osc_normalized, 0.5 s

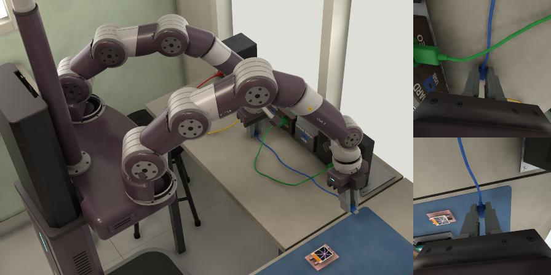R 466 -476 869, 0 -18 -98, 100 -5 1, 16. L 489 -57 816, 9 17 -98, -99 11 -7, 16. Base. Camera -345 -1136 2051, 39 63 -68, 81 -58 -7

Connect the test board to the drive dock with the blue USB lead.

[0.044, 0.219, 0.024, 0.000, 0.004, 0.391, 1.00, 0.020, 0.055, 0.293, 0.007, -0.004, -0.299, 1.00, 0.000, 0.000, 0.000]
